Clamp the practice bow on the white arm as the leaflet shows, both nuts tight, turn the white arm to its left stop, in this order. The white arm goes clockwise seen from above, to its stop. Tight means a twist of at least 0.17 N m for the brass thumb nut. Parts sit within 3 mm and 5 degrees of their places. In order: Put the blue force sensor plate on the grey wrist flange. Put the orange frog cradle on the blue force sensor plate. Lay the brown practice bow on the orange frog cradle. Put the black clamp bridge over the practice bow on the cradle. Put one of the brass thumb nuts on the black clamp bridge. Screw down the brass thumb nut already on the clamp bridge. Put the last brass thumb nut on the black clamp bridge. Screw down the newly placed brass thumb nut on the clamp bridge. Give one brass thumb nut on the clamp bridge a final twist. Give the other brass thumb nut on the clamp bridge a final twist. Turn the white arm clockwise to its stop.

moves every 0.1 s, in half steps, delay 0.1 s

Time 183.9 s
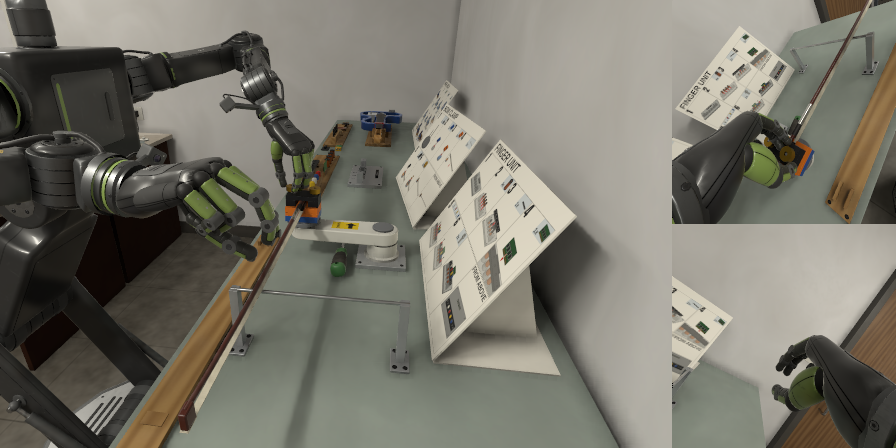C525 R478553345569570481568428482020t515529624i523564625m507565625r490540566l478539559e363526321 L476575464499600500414499550027t515474624i524432625m506432625r490460564l479461558e442513551

L498496499500400500500r500499502l500500501
L500498500500392500500e543486402
L500500500502388501500l501499501
L499500502502388501500t500496500i500504500m500505500e534498395
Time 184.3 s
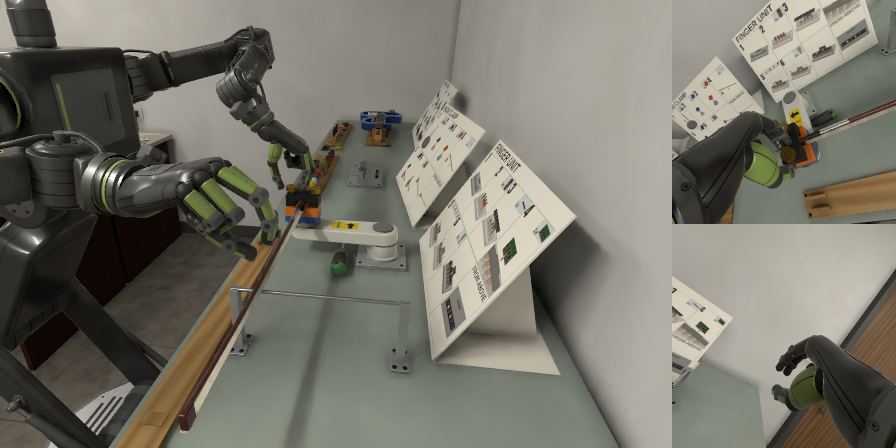C525 R478553345569570481567428482020t515529624i523564625m507565625r490540566l478539559e363526321 L476575464500600499403500475027t515474624i524432625m506432625r490460566l479461559e450510533

L498502501502388501500i500505500e522482394
L499502504501394502500t500496500i500505500m500505500e507458398
L497500503501430502500t500499500i500500499m500501499e499464431
L496496501502472501500t501494498i499502499m500503498r500500498l500500499
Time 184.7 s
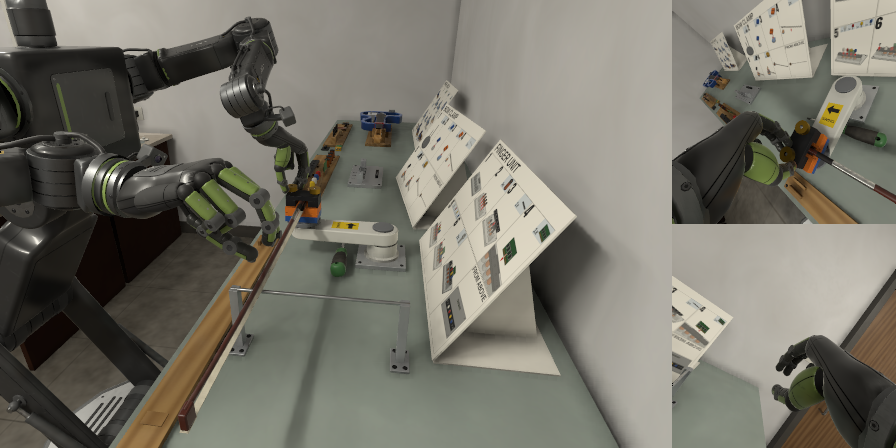C525 R478553345569570481568429482020t515529624i523564625m507565625r490540566l478539559e363526321 L476576464500600500443500418020t514471624i524436625m506435626r490459566l479461560e452504515

Lt502487496i499505498m500506497r500500497l500500497
L499498504t502485495i499508498m499508497
L499498504500506500500r500500497l501500497
L499498504500542500500r500500497
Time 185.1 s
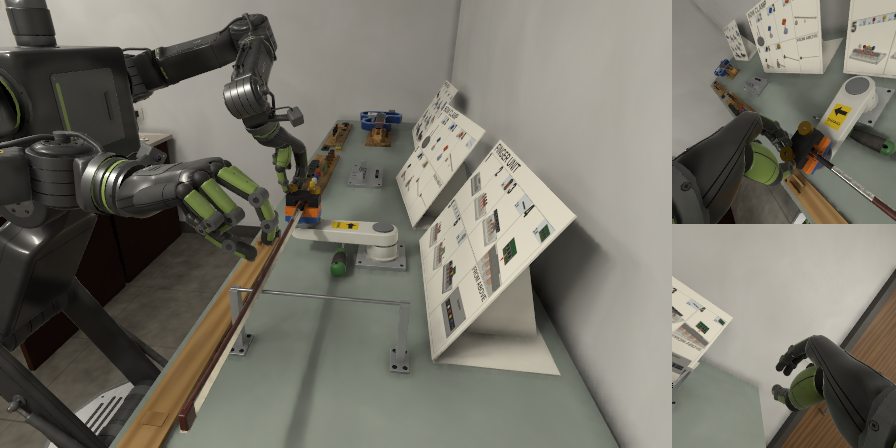C525 R478553345569570481567428482020t515529624i523564625m507565625r490540566l478539559e363526321 L476576464500600500444500417017t515469624i524437625m506437625r490460563l479461557e452504514

L497496503500586500500t502485496l501499498
L497496503498608499500r500500497l500500498e481486582
L497498503498612499500i499508498l500500498
L497498503498612499500
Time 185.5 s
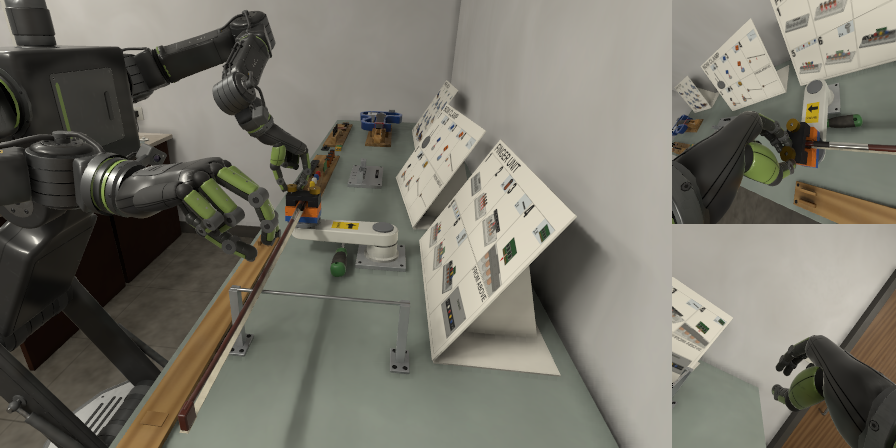C525 R478553345569570481567428482020t515529624i523564625m507565625r490540566l478539559e363526321 L476576464500600500403500475017t516468624i524436625m505437625r490460560l479460554e448502530

L498498501500610500500t500486495r500499497l500499498e464512598
L498498501500600500500
L498496501498590499500e467508565
L497498503498582499500e473498544
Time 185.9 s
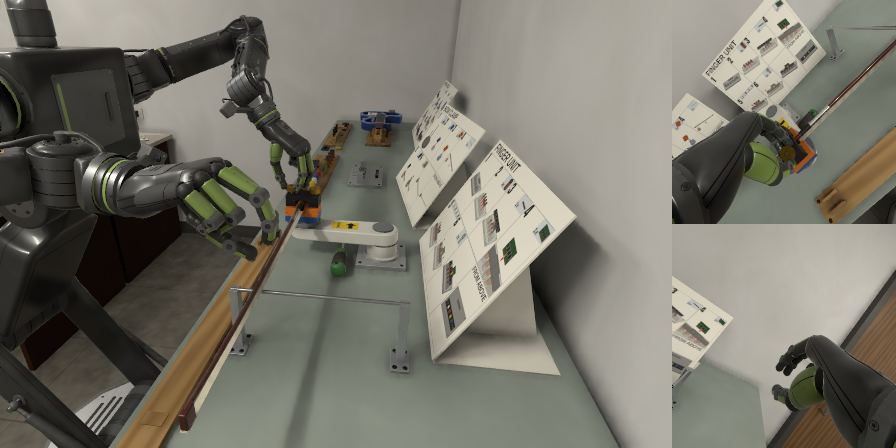C525 R478553345569570481567428482020t515529624i523564625m507565625r490540566l478539559e363526321 L476576464500600501413499549017t516468624i524436625m505437625r490459557l479459552e441504548

L497496503498574499500t500486496m501506498r500499499l500499499
L499496504498568499500
L499496502498564499500
L499498502498562499500r499499499e507554512
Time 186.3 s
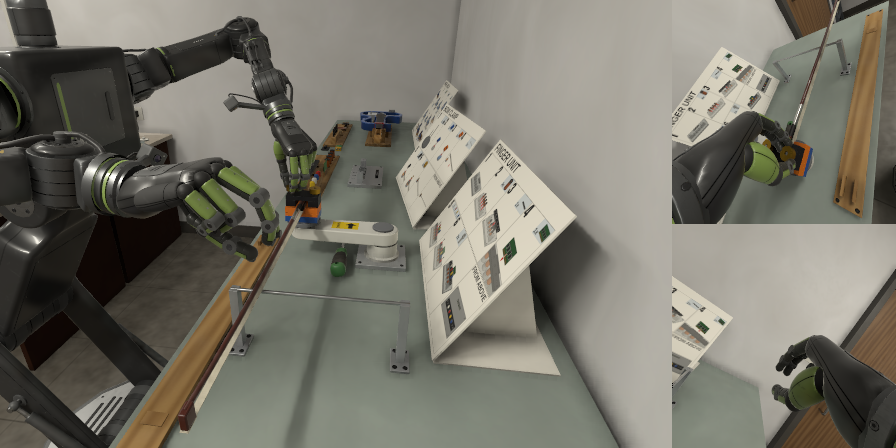C525 R478553345569570481568428482020t515529624i523564625m507565625r490540566l478539559e363526321 L476576464499600500449499586017t515468624i524436625m506437625r490458556l478458551e438506553

L499498502501566498500e514580510
L499498502501568498500e516582501
L499498502500576500500e524584482
L499498502500590500500
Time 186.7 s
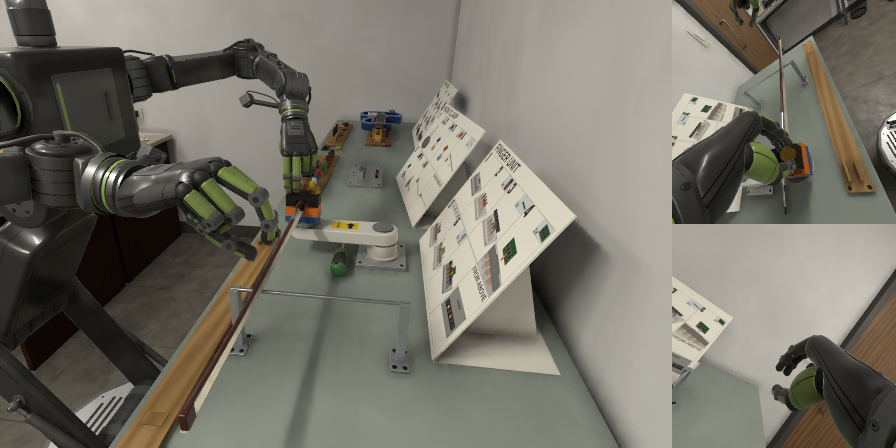C525 R478553345569570481567428482020t515529624i523564625m507565625r490540566l478539559e363526321 L476575464500600501499499600017t515468624i524436625m506437625r490457556l478458551e442523553

L499498504500604500500
L498498501498610499500
L498498501500610500500t500492498i499504499m500504499
L497496503500612500500t500499500i500501500m500501500e541498395
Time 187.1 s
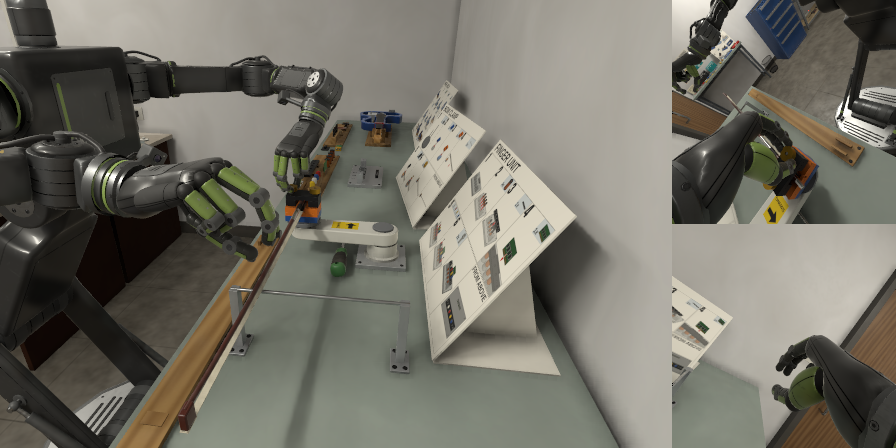C525 R478553345569570481568429482020t515529624i523564625m507565625r490540566l478539559e363526321 L477575465500600500571500571017t515468624i524436625m507437625r490457556l478458551e450530537

L497496503500570500500t500502500i500498500m500498500
L497496503502482499500t500503500i500496500m500496500
L496496505502416499500
L496496507500392500500i500499500m500498500e463492593
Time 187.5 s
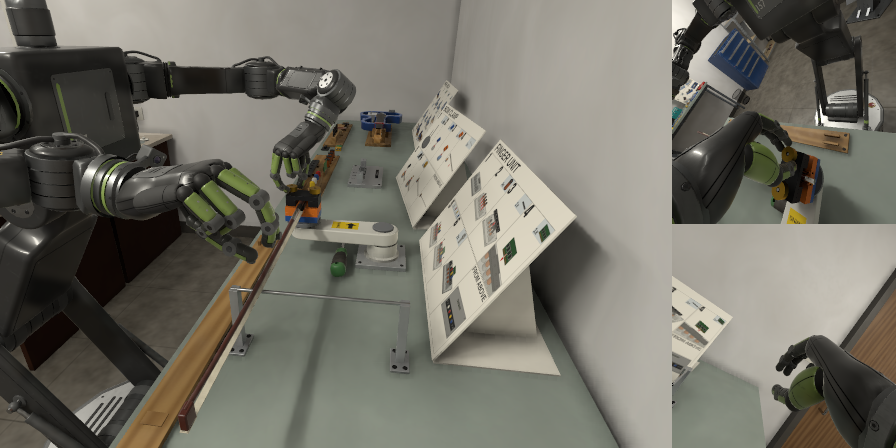C525 R478553345569570481567428482020t515529624i523564625m507565625r490540566l478539559e363526321 L476575464500600501571500570024t515472624i524433625m507433625r490457556l478458551e450529537

L496496505498388499500t500501500r500500501e458482588
L498496501500390500500r500502503l500501501
L499498498498396499500e463464556
L499498498499410498500t500501500l500501501
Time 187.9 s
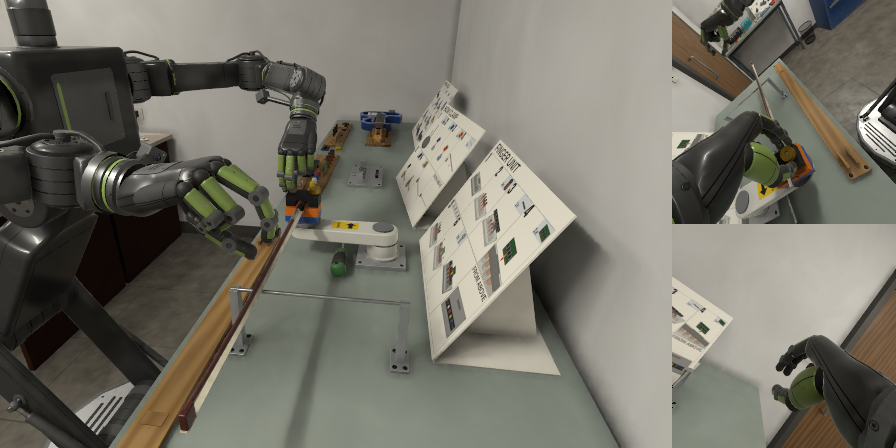C525 R478553345569570481567428482020t515529624i523564625m507565625r490540566l478539559e363526321 L476575465499600501499499600025t515473624i524433625m507433625r490459558l478459552e442524553

L496496501499422498500i500499500r500500504l501501505
L496496501498426499500t500501500r500500504l501501505e486462513
L496496501498428499500m500499500r501501503l501501503e495458496
L496498499500430500500r500501503l500500502
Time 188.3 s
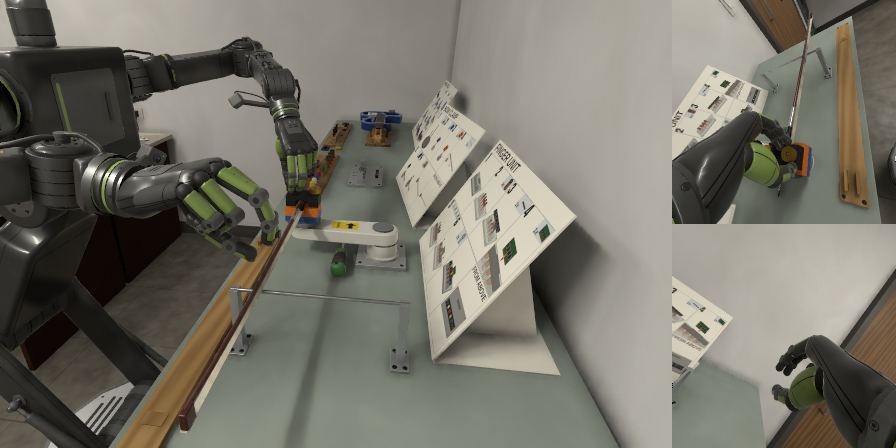C525 R478553345569570481568428482020t515529624i523564625m507565625r490540566l478539559e363526321 L476575464500600500444500583027t515474624i524432625m507433625r490460562l478461556e439515556

L496498499499426502500r500500502l500500502
L498498499500418500500r500500502
L498498499500410500500r500500502l500500502e532486447
L498498499500402500500
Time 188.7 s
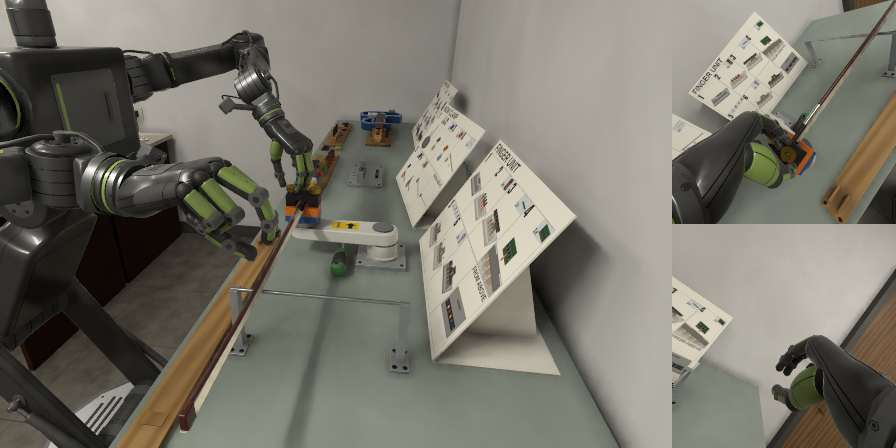C525 R478553345569570481567428482020t515529624i523564625m507565625r490540566l478539559e363526321 L476575464499600500407500537027t515474624i524432625m507432625r490460565l478461559e443512549

L500498500500392500500l501500501e543482402
L500500500502388501500
L500500500502386501500t500497500i500503500m500504500
L498502501501388502500t500495500i500505500m500505500e524488395
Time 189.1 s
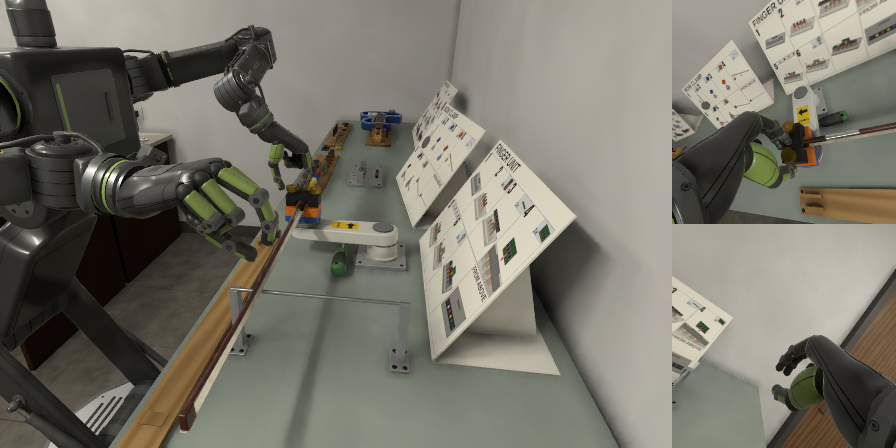C525 R478553345569570481567428482020t515529624i523564625m507565625r490540566l478539559e363526321 L476575464501600499410500457026t515473624i524433625m507433625r490460566l479461560e451511528

L497502503501392502500m500505500e508456398
L499498504502426501500t501500500i499500500m500501500e498456427
L497498503502470501500t501495498i499501499m500503498r500499499l500500499
Lt501488496i499504498m499506497r500500497l500500497
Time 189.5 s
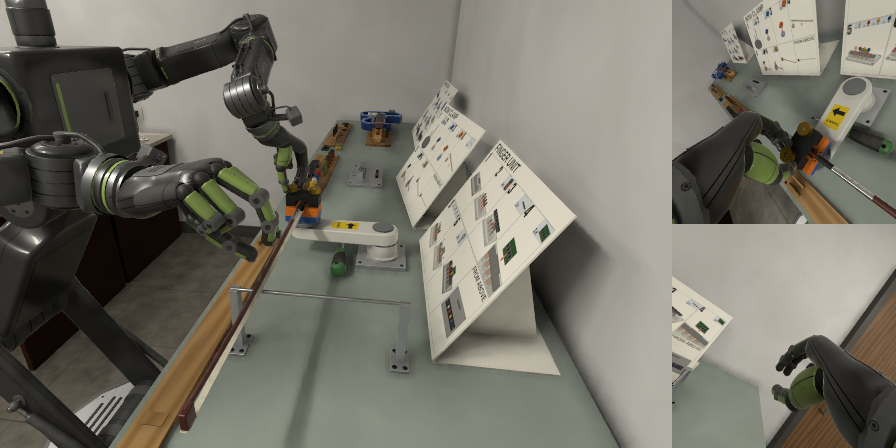C525 R478554345569570481568429482020t515529624i523564625m507565625r490540566l478539559e363526321 L476575464500600500444500417020t515470624i523436625m507435626r490460566l479461559e452504514

Lt501484495i499507498m499508496
L498496501500502500500t501486496r500500497l501500497
L498496501500536500500t501486496r500500497
L497496503498582499500m500508498r500500497l501499498
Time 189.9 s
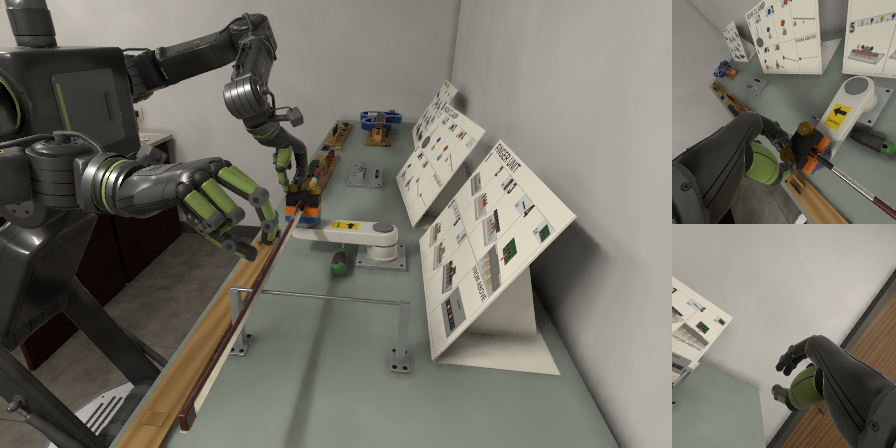C525 R478553345569570481568428482020t515529624i523564625m507565625r490540566l478539559e363526321 L476576464500600500436500423017t516468624i523437625m506436625r490460562l479460556e452503516

L495496503498606499500t500486496r500500497l500500498e482490582
L495496503500612500500t499488497m500507498l500500498
L495498503500612500500t498486496i500507498m500508497r500499497l500500498e470502597
L497498503498612499500l500499498
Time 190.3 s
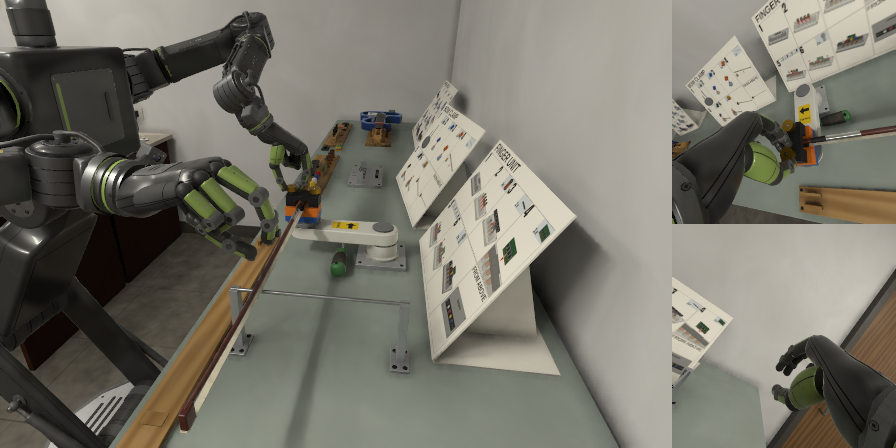C525 R478553345569570481567428482020t515529624i523564625m507565625r490540566l478539559e363526321 L476576464500600501400500493016t517468624i523437625m506436625r490460559l479460553e447503535

L497496503498604499500e462514589
L497496503498594499500r500499499l500499499e464506567
L497498503498584499500e470496546
L497496503498574499500
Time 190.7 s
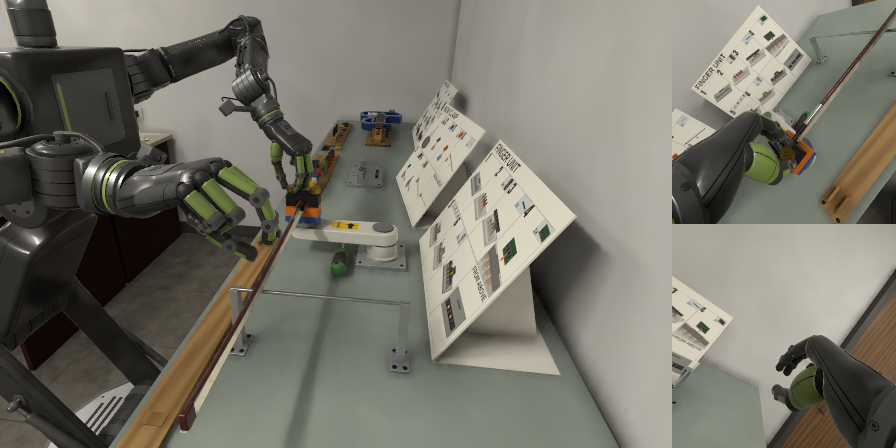C525 R478553345569570481568429482020t515529624i523564625m507565625r490540566l478539559e363526321 L476576464500600501421499561016t516467624i524437625m506436625r490459557l478459552e440504550

L499496504498566499500t498487495r499499499l500499499
L501496502498562499500
L501496502498562501500e506552516
L501496502498564501500e512582516
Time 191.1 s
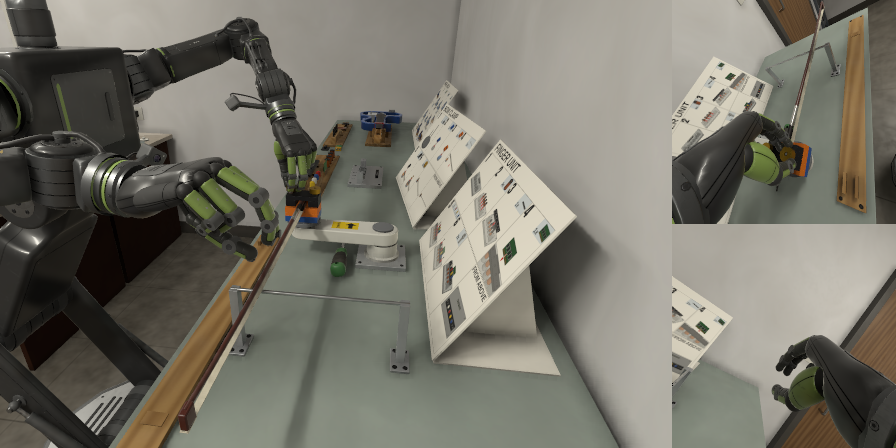C525 R478553345569570481567428482020t515529624i523564625m507565625r490540566l478539559e363526321 L476576464500600501458499591016t516468624i524438625m506436625r490458556l478458551e439509554

L501498502498568499500t499487496i499505499r500499499e515584504
L501498502498576499500e520580487
L501498502500590500500t499486495i498506498r500499500e531572463
L499498502500602500500
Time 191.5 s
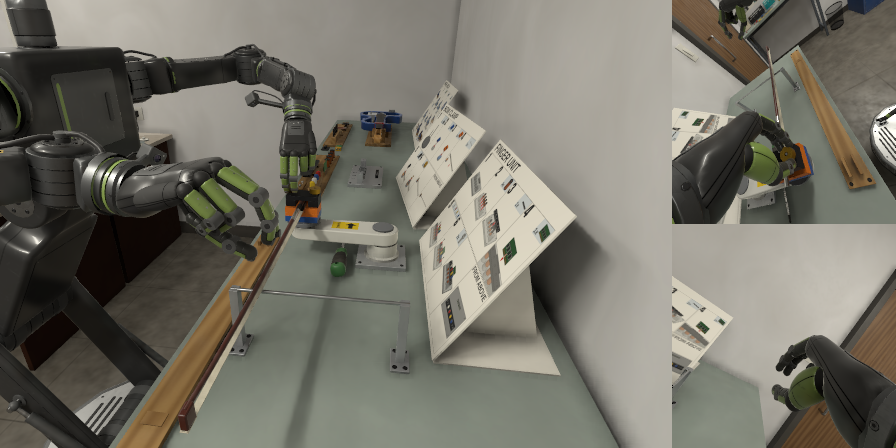C525 R478553345569570481567428482020t515529624i523564625m507565625r490540566l478539559e363526321 L476575465500600500515500599016t516468624i524438625m506436625r490457556l478458551e443526551

L499498502500608500500
L499496502500612500500t499492498i500504499m500505498e547508403
L499496502502612501500t500499500i500501500m500501500
L498494501502578501500t500502500i500498500m500498500
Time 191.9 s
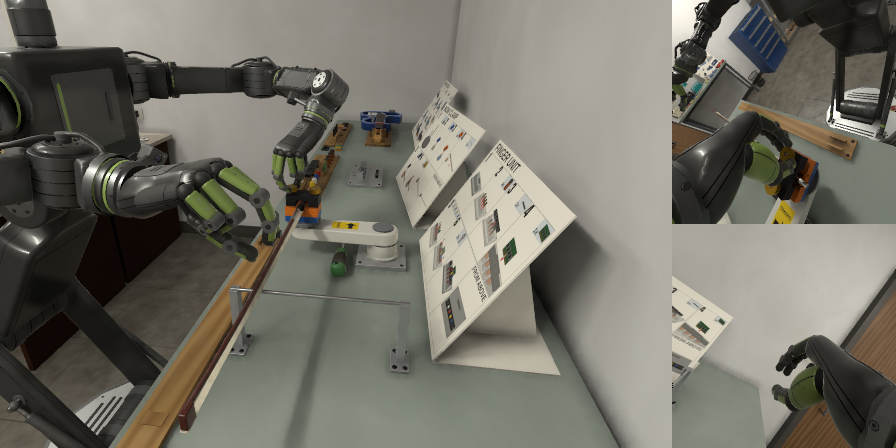C525 R478553345569570481568429482020t515529624i523564625m507565625r490540566l478539559e363526321 L476575465500600499582500557017t516468624i524437625m506435626r490457556l478458551e452529533

L498494501502494501500t500504500i500497500m500497500e500494500
L497496503502422499500i500497500e476492568
L496496505502392499500m500498500
L496496505500388500500
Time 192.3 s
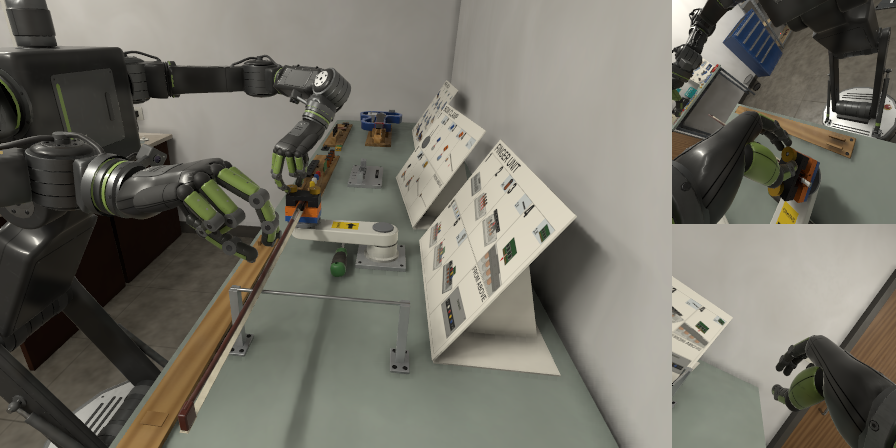C525 R478553345569570481567428482020t515529624i523564625m507565625r490540566l478539559e363526321 L476575465500600501557499582024t516472624i523434625m506432626r490457556l478458551e448528542

L498496501498390499500r500501502l500501501e457480577
L498498499498396499500t499501500e463460556
L496498499500408500500l500501501
L496498499500422500500r500500502l500500501
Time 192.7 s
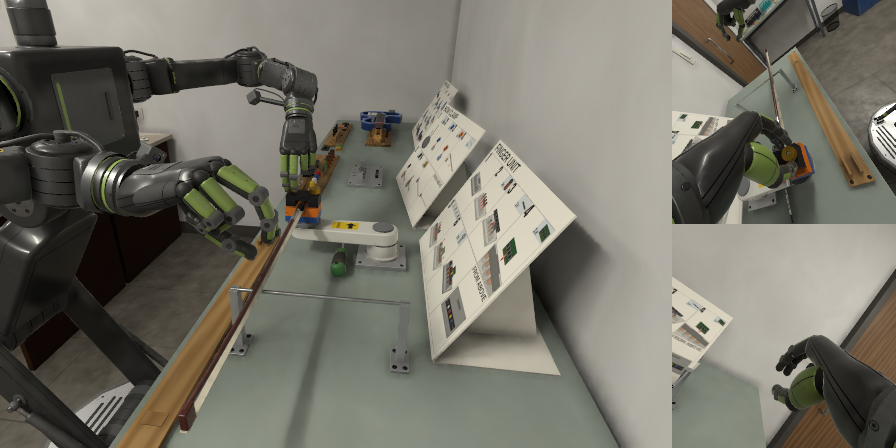C525 R478553345569570481568428482020t515529624i523564625m507565625r490540566l478539559e363526321 L476575465500600501484499599025t516473624i524433625m506432626r490458558l478459552e440522555

L496498499498426499500l501500501e490464507
L496498501498428499500i500499500r500502503l500500501e494458498
L496498501500428500500t500501500r500502504l501502503
L496498499499428502500l500501503
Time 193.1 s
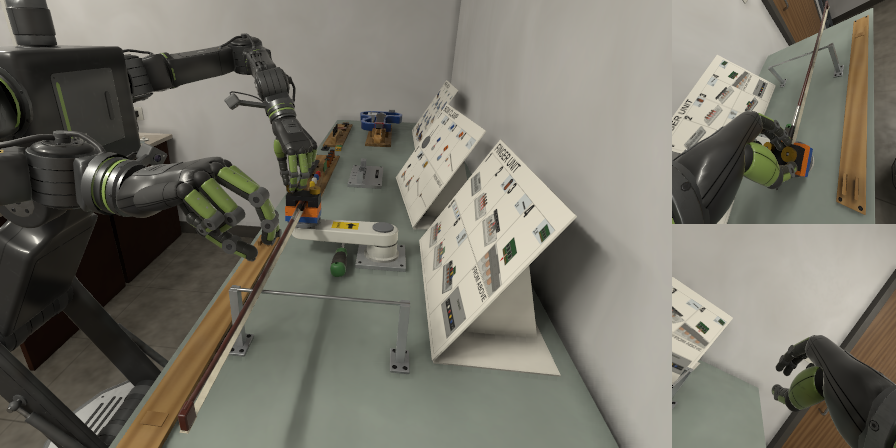C525 R478553345569570481568429482020t515529624i523564625m507565625r490540566l478539559e363526321 L476575464500600501435499576026t515473624i524433625m506432626r490460561l478459554e439514555

L498498499500418500500r500501503e521482464
L500498500500410500500r500500502l500500502
L500498500500402500500r500500502
L498498499502394501500l501500502e545486409
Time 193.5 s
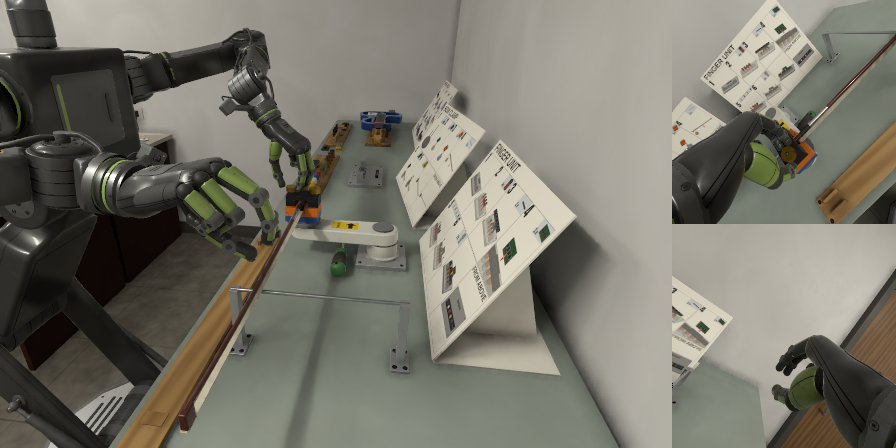C525 R478553345569570481567428482020t515529624i523564625m507565625r490540566l478539559e363526321 L476575464500600499402500520027t515474624i524432625m506432626r490460564l478460557e445511545

L500500500502388501500r500500502
L500500500502388501500i500502500m500503499l501501503e536498396
L498504501501388502500t500497500i500504500m500506499e524488395
L497502503501388502500t500497501i500504500m500505500e510462395
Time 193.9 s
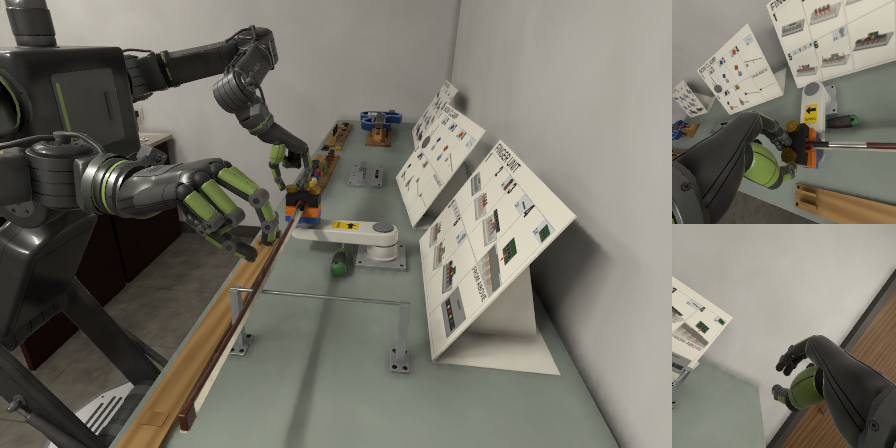C525 R478554345569570481568429482020t515529624i523564625m507565625r490540566l478539559e363526321 L476575464500600499419500441024t515473624i524434625m506435625r490460566l479461560e452509524

L497498503502420501500i500504500m500501500e499458423
L498496501502466501500t500497500i500503500m500499500
Lt500497499i500502500m500503499l500500499
Lt501491497i499504498m500506498r500500498l500500498
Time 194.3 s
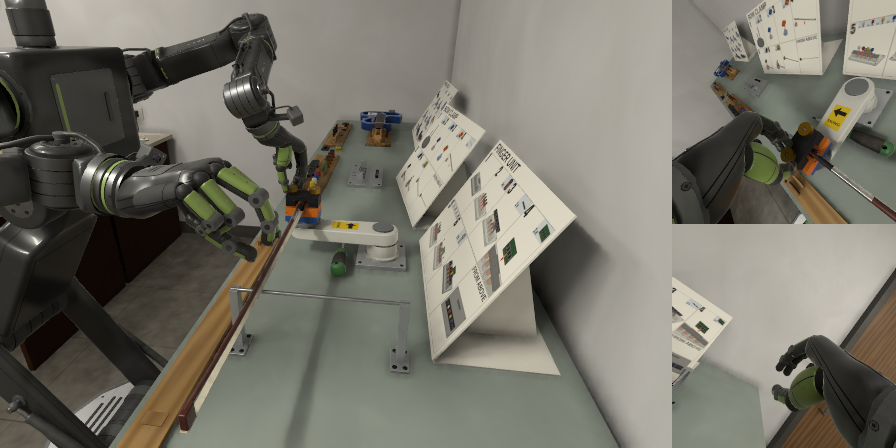C525 R478553345569570481567428482020t515529624i523564625m507565625r490540566l478539559e363526321 L476575464500600500445500417020t515471624i524436626m506435625r490460566l479461560e452504514

Lt501486496i499507498m500508498r500500497l501500497
Lt501487496i499506498m500506498r500500497
L498498501500514500500t501489497r500500497l501499497
L495498503500556500500r500500497
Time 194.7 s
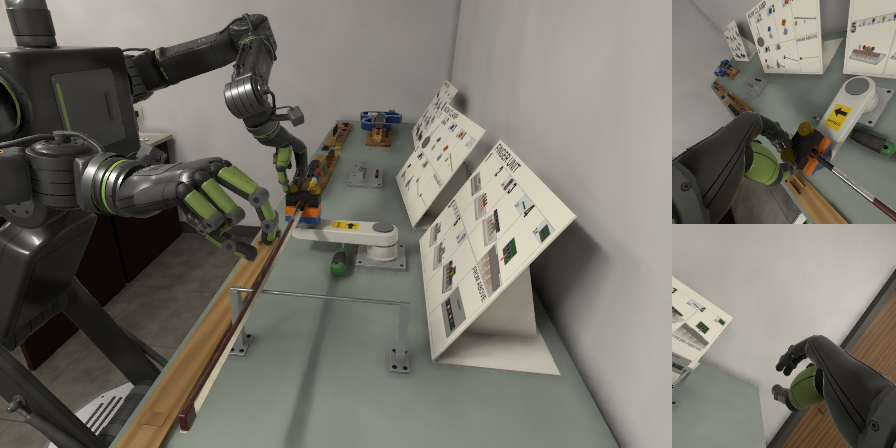C525 R478553345569570481567428482020t515529624i523564625m507565625r490540566l478539559e363526321 L476575464500600500441500419017t515469624i524437625m506437625r490460563l479461556e452504514

L495498503498594499500r500500497l500500498e486486565
L495498503498608499500r500500497l500500498
L495498503498610499500t500488497i499507498m500506498l500500498
L495498503500612500500t500486496i499508498m500507497r500499497l500499498e467508599
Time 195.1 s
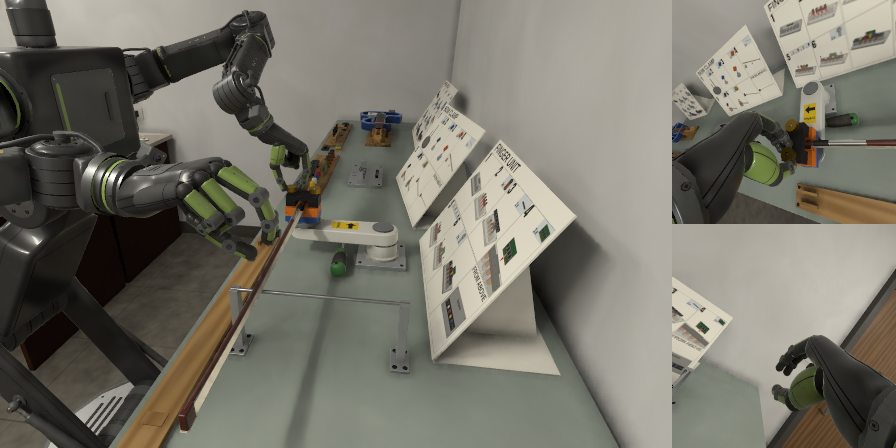C525 R478553345569570481567428482020t515529624i523564625m507565625r490540566l478539559e363526321 L476576464500600500402500481017t516469624i524437625m506437625r490461559l479460554e448503532

L495498503500608500500t499485496m500508497l500499498
L495498503498598499500e464514581
L495498503498590499500t499487496i498509497r500499499l500499499e467500557
L497498503498582499500
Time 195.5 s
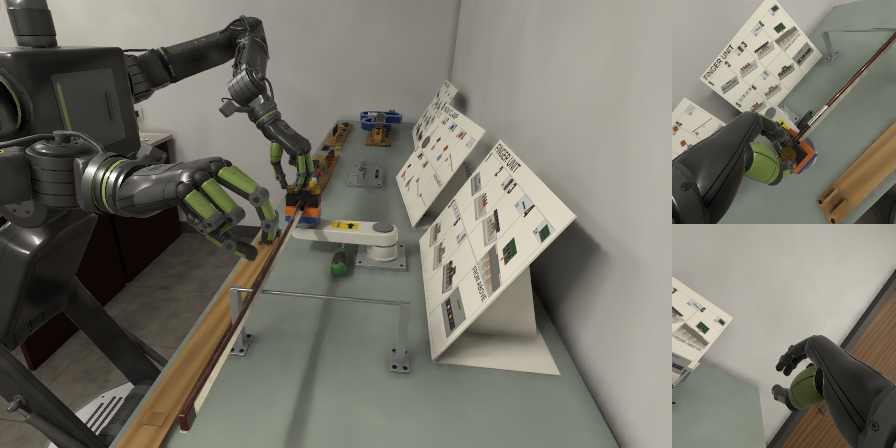C525 R478553345569570481567428482020t515529624i523564625m507565625r490540566l478539559e363526321 L476576464500600501415500553016t516468624i524437625m506437625r490460557l478459552e440504549

L497498503498570501500t500489497i498508498r499499499l500499499
L497498503498564501500t500490497m500508497r499499499
L499498504498562499500i499507498e500530515
L499498502500562500500t500490497r500498499e508560515
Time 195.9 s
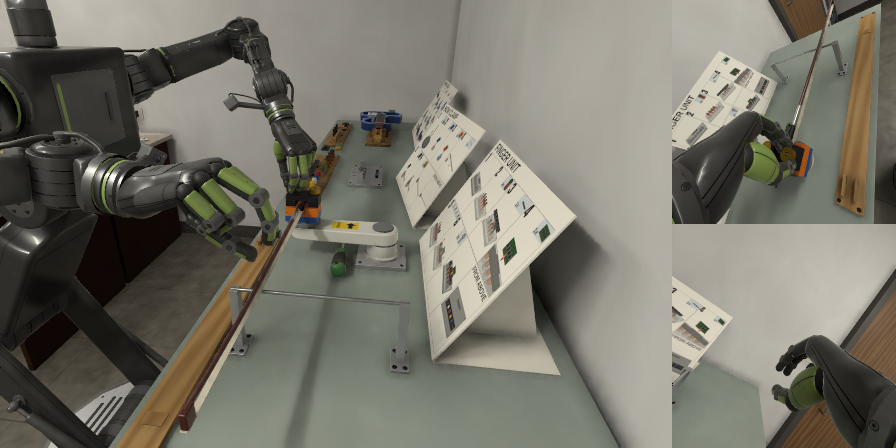C525 R478553345569570481567428482020t515529624i523564625m507565625r490540566l478539559e363526321 L476576464500600501452500588017t516469624i524437626m506437625r490458556l478458551e438507554

L499500502499566502500t500491497i499506498m500507497e514580508
L499500504498568501500t499494498i499504499m500504498e518582497
L499498504500580500500t500492498m500505498e525580478
L499500504500596500500t500491498
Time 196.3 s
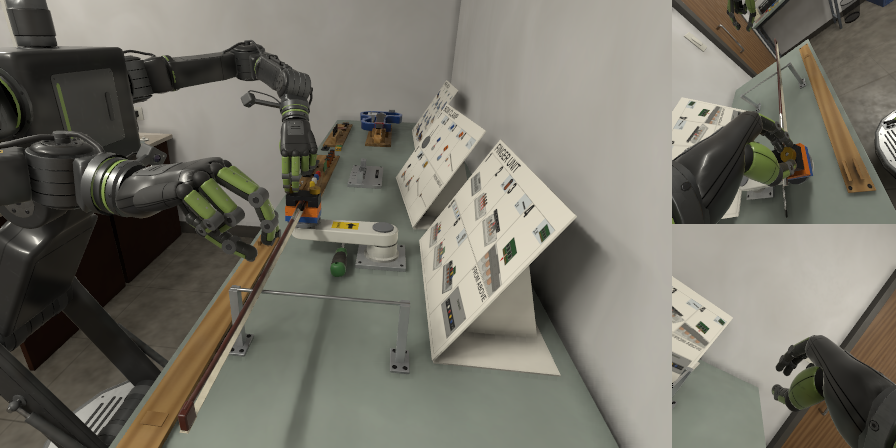C525 R478553345569570481567428482020t515529624i523564625m507565625r490540566l478539559e363526321 L476575464500600501503499600018t516469624i524437626m507437625r490457556l478458551e442524553

L499500504500606500500i499506498
L498498501500610500500t500491497
L498498501500612500500t500496499i499503499m500503499e543508400
L497498503500608500500t500501500i500499500m500499500
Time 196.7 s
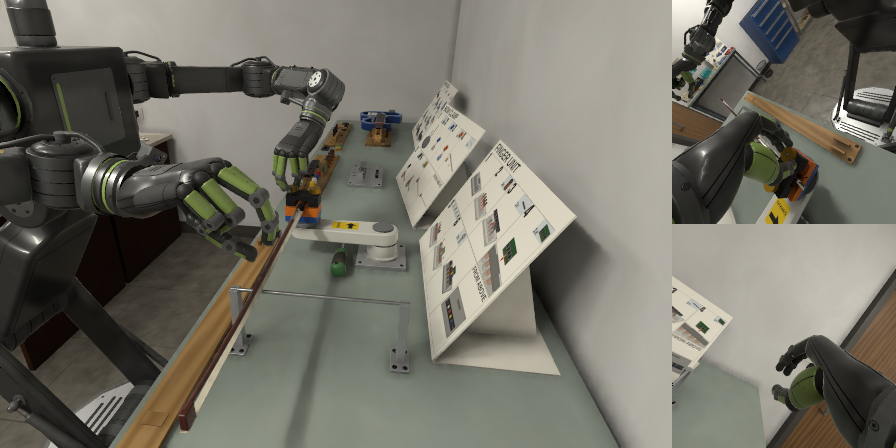C525 R478553345569570481568429482020t515529624i523564625m507565625r490540566l478539559e363526321 L476575464500600500575500566018t516470624i524438625m507437625r490457556l478458551e451529535

L497496503501546498500t500502500i500497500m500497500
L497496503502456499500t500503500i500495500m500495500e490494535
L498496508502404499500i500496500
L498496508500388500500m500498500e460488595
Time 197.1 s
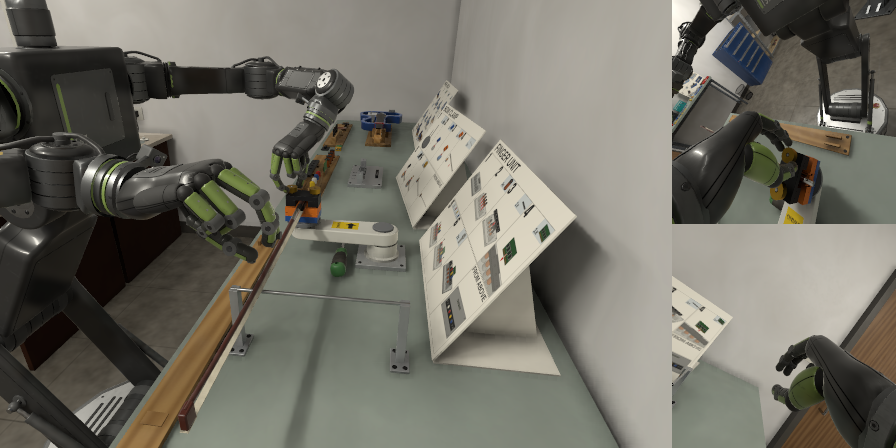C525 R478553345569570481567428482020t515529624i523564625m507565625r490540566l478539559e363526321 L476575464500600501567499575026t516473624i524433625m506433625r490457556l478458551e450529539

L497498503498390499500i500499500r500502502l500501502e457484585
L498496499499390498500r500501504l500501503e456468573
L498496499498400499500r500501503
L498496499498414499500t499501500e474460532
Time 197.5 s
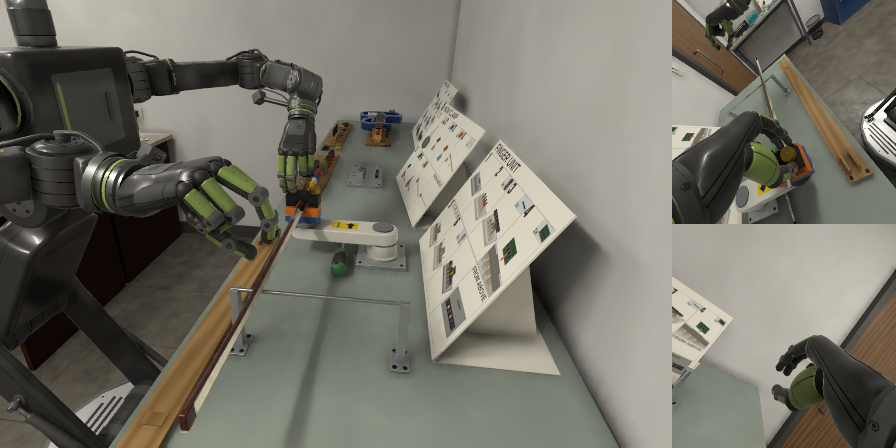C525 R478553345569570481567428482020t515529624i523564625m507565625r490540566l478539559e363526321 L476575465500600501494499600027t516473624i524432625m507432625r490458559l478459553e441523554

L496498499498424499500r500500502l501502503
L496498501500428500500l501502504e490460507
L496498501500428500500r500503504
L496496499500428500500r500502504l501501502e507472483
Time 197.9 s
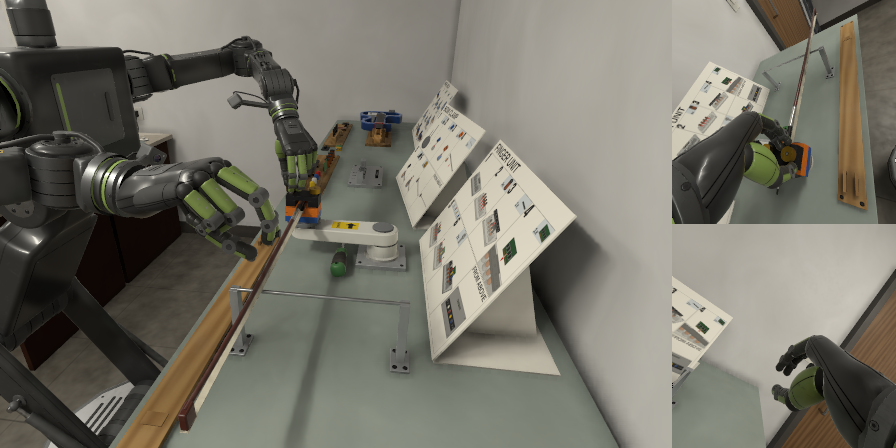C525 R478553345569570481567428482020t515529624i523564625m507565625r490540566l478539559e363526321 L476575464499600501442499581027t515474624i524432625m507432625r490459562l479461557e439515556

L496498499500424500500l500500502
L498498499500414500500r500500502
L498498499500406500500r500499502e534486439
L498498499500398500500l500500501
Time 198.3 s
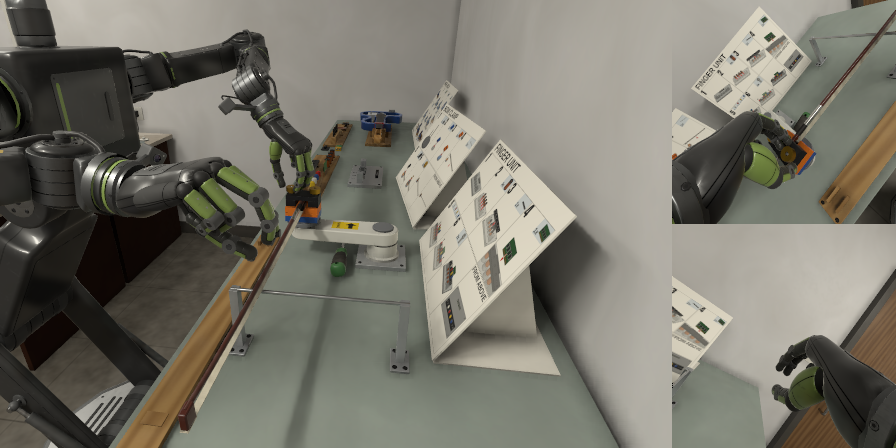C525 R478553345569570481568428482020t515529624i523564625m507565625r490540566l478539559e363526321 L476575464499600500405500531027t515474624i524432625m507432625r490460565l478461559e444512547

L500498500502392501500e543486400
L500500500502386501500
L499500502502386501500t500495500i500505500m500505500e533498393
L497504503501388502500e519478397
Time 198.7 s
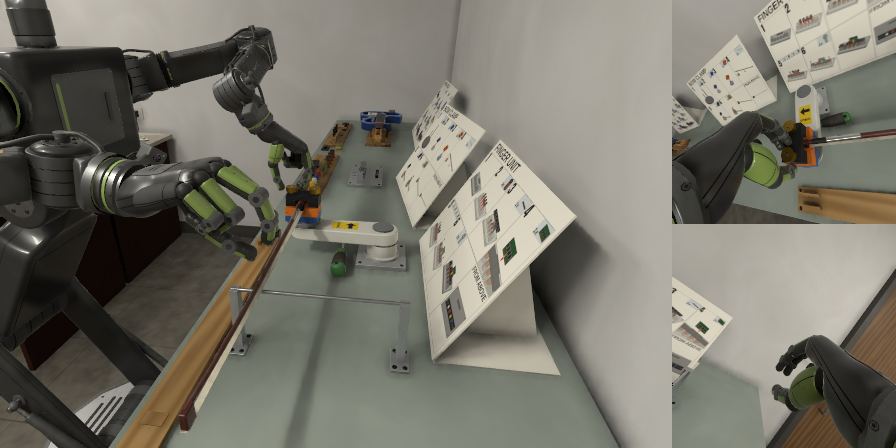C525 R478553345569570481567428482020t515529624i523564625m507565625r490540566l478539559e363526321 L476575464500600499412500452025t515473624i524433625m507433625r490460566l478461560e452510527

L497502503501398502500i500505500m500505500e505456404
L498498501502438501500t500499500i499500500m500501500
L498498501502478501500t501493498i499502499m499503498r500500498l501499499
Lt502487496i499506498m499507497r500500497l501499497
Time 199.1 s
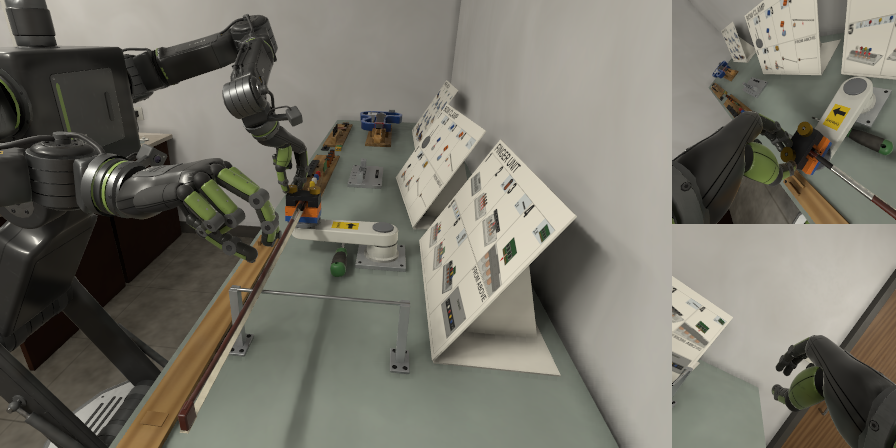C525 R478553345569570481568429482020t515529624i523564625m507565625r490540566l478539559e363526321 L476575464501600500445500417019t515470624i524436625m506435626r490460566l478461559e452505514

L496498505t502485495i499507498m499509496r500500497
L497498503500510500500t501490498i499505499m500507498r500500497l501500497e498492501
L497498503500550500500t500489497i499505499r500500497e492484529
L495498503500592500500t500487496i499507498m500507497r500500497l500500498
